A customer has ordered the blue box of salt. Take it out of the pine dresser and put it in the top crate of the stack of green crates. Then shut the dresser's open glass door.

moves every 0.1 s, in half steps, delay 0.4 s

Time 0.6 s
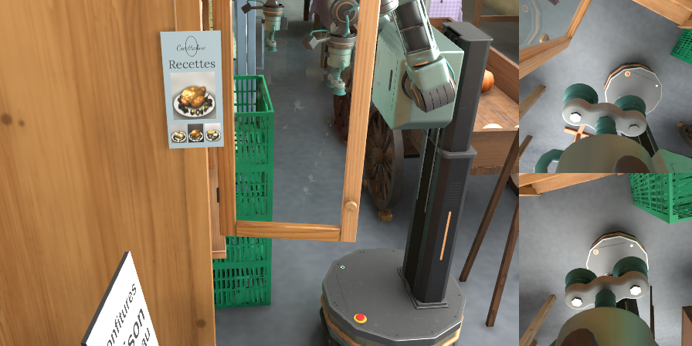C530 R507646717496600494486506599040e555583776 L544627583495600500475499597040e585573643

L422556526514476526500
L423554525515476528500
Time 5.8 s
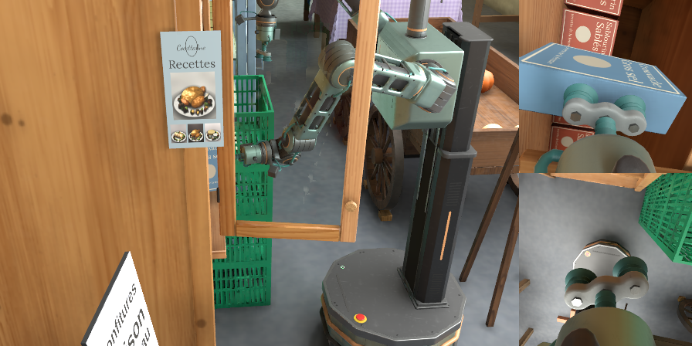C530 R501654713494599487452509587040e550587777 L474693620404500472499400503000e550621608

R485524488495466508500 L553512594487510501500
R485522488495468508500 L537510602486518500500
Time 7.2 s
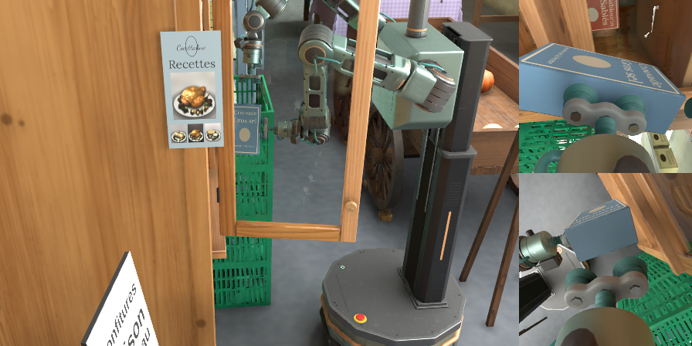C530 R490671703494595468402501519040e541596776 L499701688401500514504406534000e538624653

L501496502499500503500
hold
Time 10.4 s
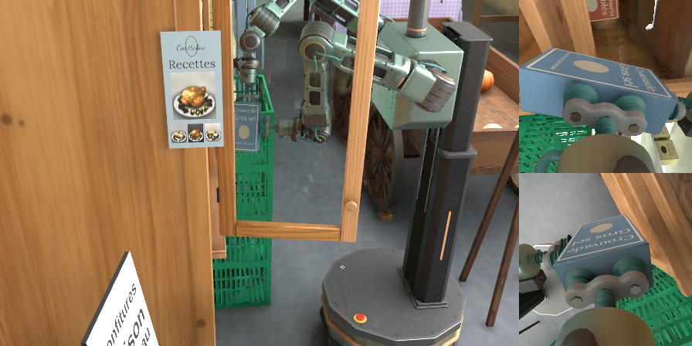C530 R488685701496594467401501516000e535604774 L502701689401502516504406535040e539622656

R496460602513506513500 L487558409514488465500
R497460604512506511500 L490554407514490465500e515506400
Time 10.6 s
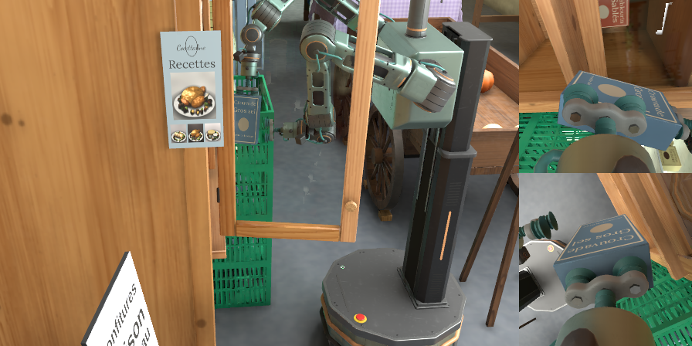C530 R488681710492595469401497517000e538600780 L504703683401509513495405532040e539621652

R499460603514506510500 L497552402512490464500e522502401
R496464602515506512500 L508548398514490465500e526496415
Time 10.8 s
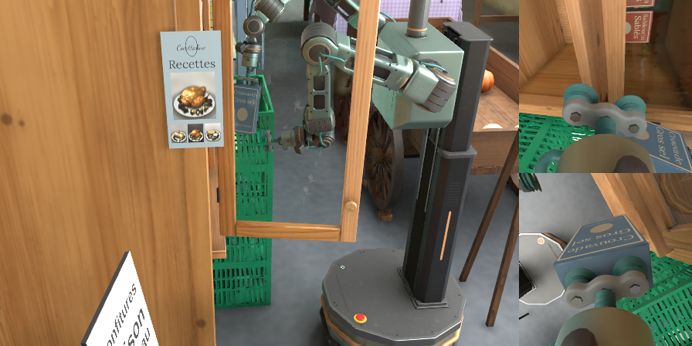C530 R488677721488596474402493519000e543596786 L502710674403521510482405527040e539621645

R495468605515506512500 L519540396513490468500e529492430
R495482608513506509500 L532532397512492474500e532492427
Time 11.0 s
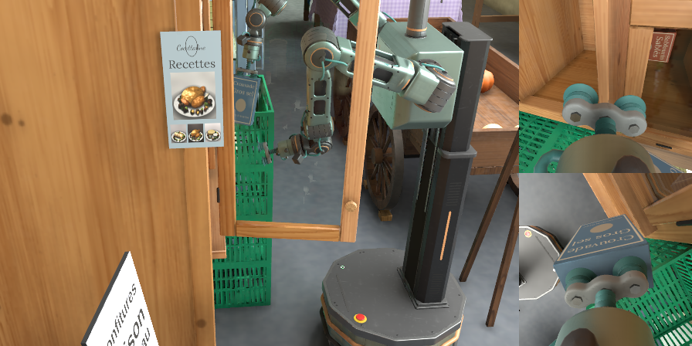C530 R487674731483596479403487520000e547592791 L500716664406533508470407521040e540621637

R492498607513506506500 L541522400509494477500e539494423
R489522602511506502500 L551514401509494480500e547492421
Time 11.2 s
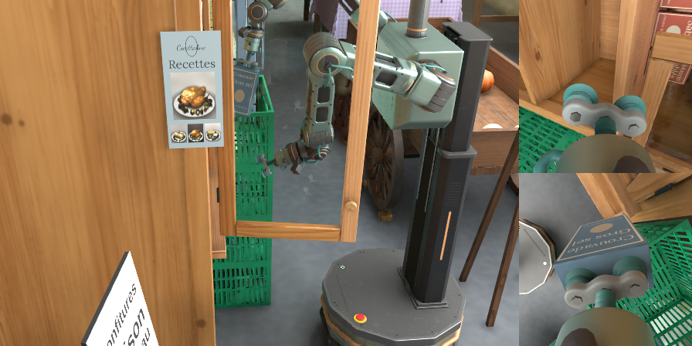C530 R487670742479596484404483521000e552589796 L499721654410544506457411516040e542622626

R486546590511504498500 L558506404506496484500
R485568573507504493500 L565500409507498489500
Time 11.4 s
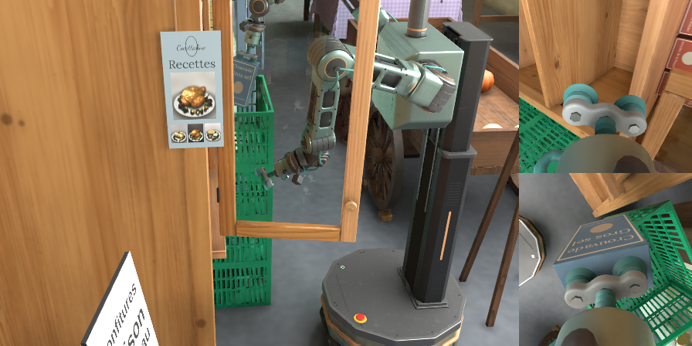C530 R486668750475596488405478522000e557587800 L500725646415552506449415511040e545621618

R483584556504502488500 L571494414506498491500
R484594538503502486500 L575490417506498494500
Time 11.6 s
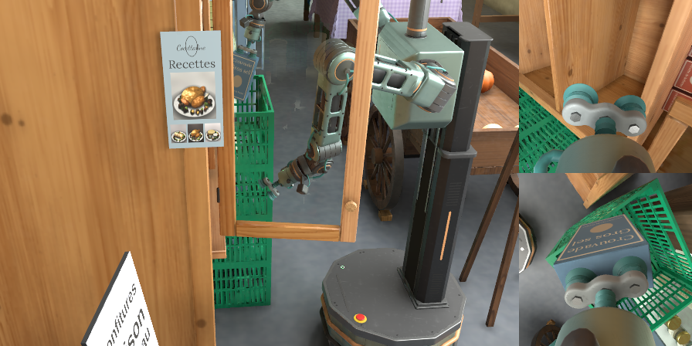C530 R486667764473596494406474523000e560587804 L505728633421560506440420505040e549621610

R485598529502502485500 L576488418504500495500
R486600523499502484500 L575488417504500495500
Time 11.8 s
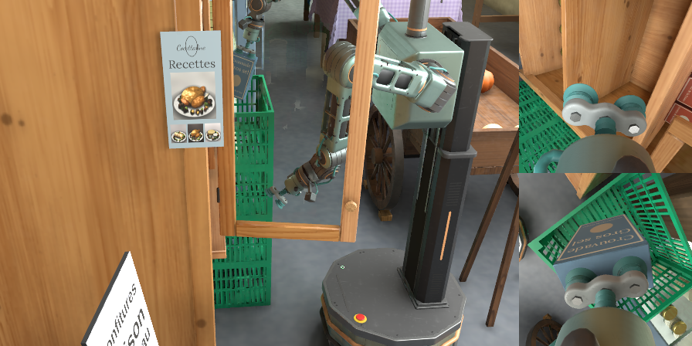C530 R484672774473596498406474524000e559589807 L511729622424565506435424502040e554620602

R487600520499500484500 L576488418506498494500
R486602519499500484500 L576488418506498494500
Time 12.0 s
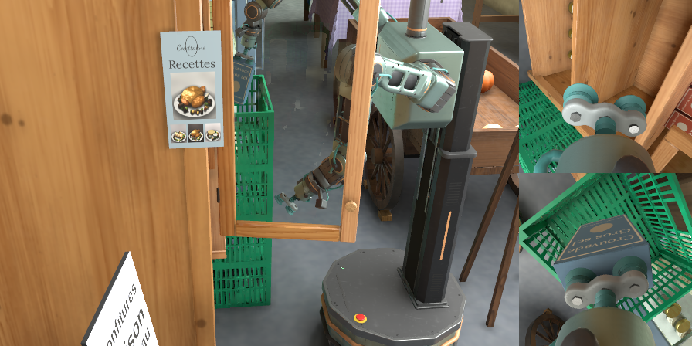C530 R483681780478597500405478524000e555593809 L518729613426567507433426500040e561619594

R486602519499502484500 L574486420506500494500
R488600515499502487500 L573488418504500495500
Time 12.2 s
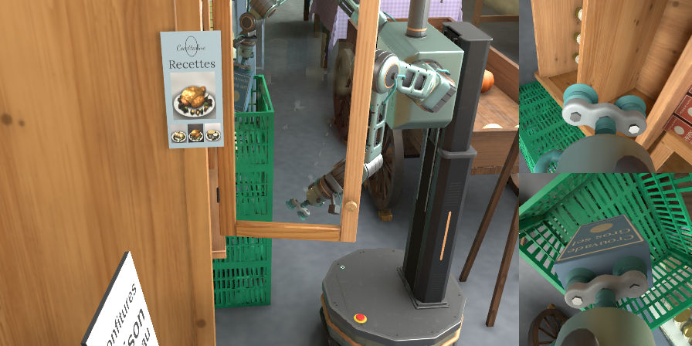C530 R481692783483599501405484525000e549599808 L526727604428568508431427499040e570617586

R492594510500500493500 L576488418504498495500
R498580504500500496500 L576488418504498495500
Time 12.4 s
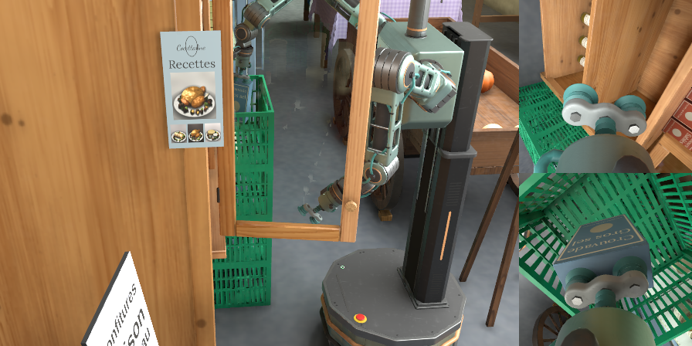C530 R479703786490599500404490525000e543605807 L534726595429570509430429497040e577615582

R501560502 L576486418506498494500
R500540500 L576486418506498494500
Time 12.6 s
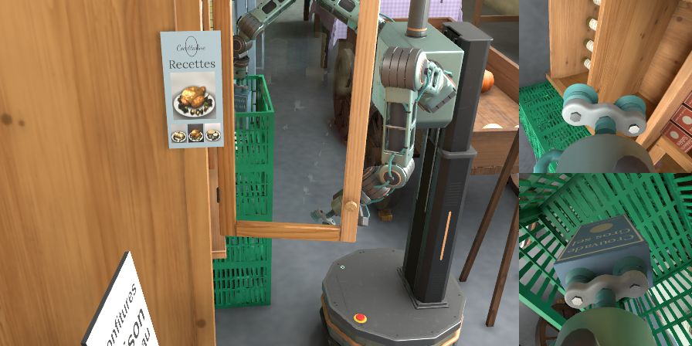C530 R478714788496600500403496526000e537613805 L542725587430571511428430495040e584613579

R502528499 L575486417504500495500
R502516499 L572486416504502495500e545510481
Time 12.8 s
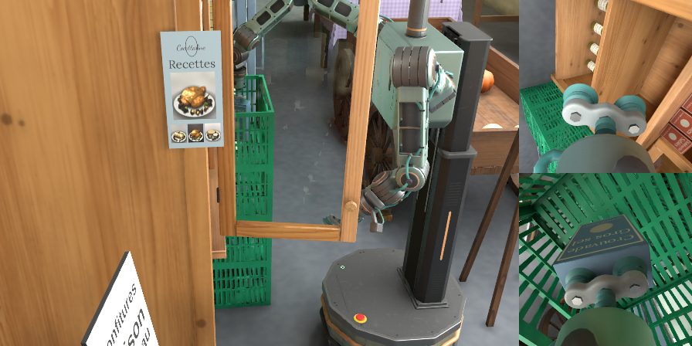C530 R477725789499600500403499526000e533620804 L550723578432572512427432494040e589612577

R500504500 L569484414506502494500
L539476423507510496500
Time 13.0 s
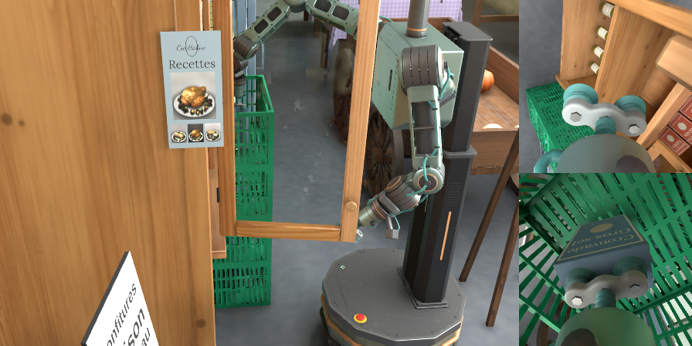C530 R477732789500600500403501526000e530626803 L558722569433573513426433492040e593612576

L489466441509524499500
L448462462509534499500
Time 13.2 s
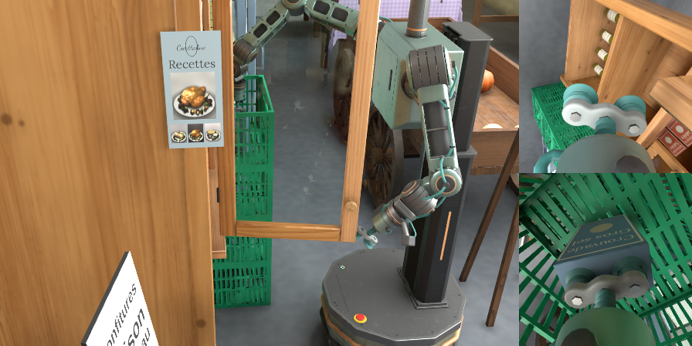C530 R477736789500600500403500526000e529628803 L566720560434574514425435491040e597612574

L423462483508536502500
L421468495507532503500
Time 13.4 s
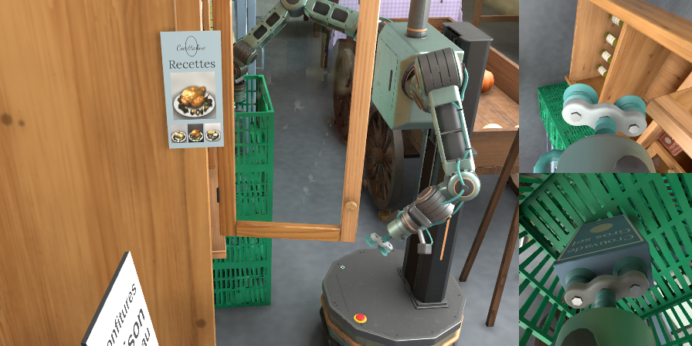C530 R477737789500600500403500526000e529629803 L573719551436575516423437491040e602613572

L438476499506524501500
L462484500503514501500
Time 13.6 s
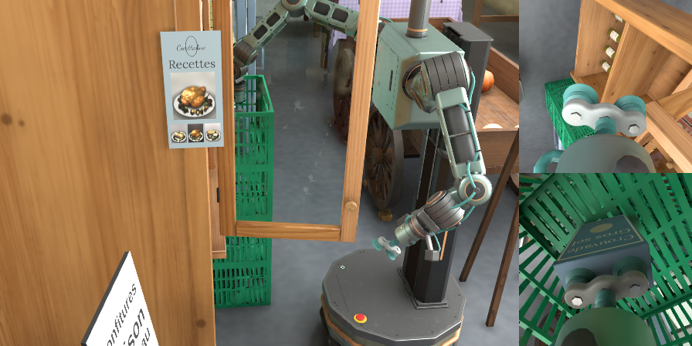C530 R477737789500600500403500526000e529629803 L573715544438575524422437495040e604615570

L482490502501506502500
hold
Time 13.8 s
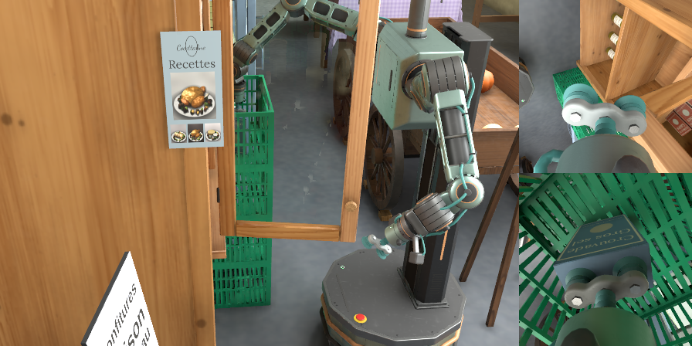C530 R477737789500600500403500526000e529629803 L565711542442574534422437504040e604617570

L500500500
hold
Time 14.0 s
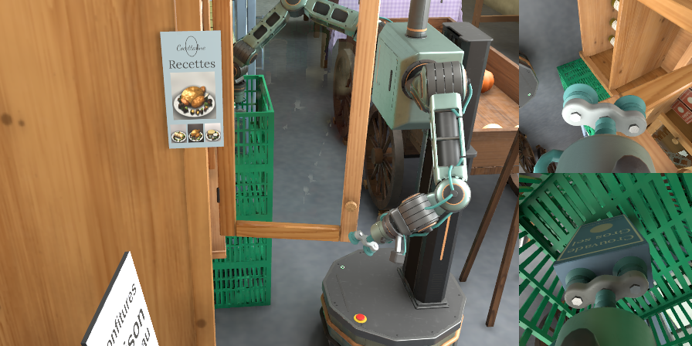C530 R477737789500600500403500526000e529629803 L558709542445573541423437510040e603619569

hold
R500502500500500500530
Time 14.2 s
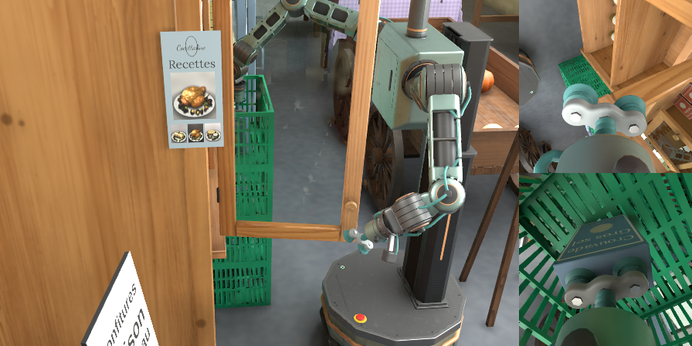C530 R477737789500600500403500526000e529629803 L556708542446573543424437512040e603620569

hold
hold
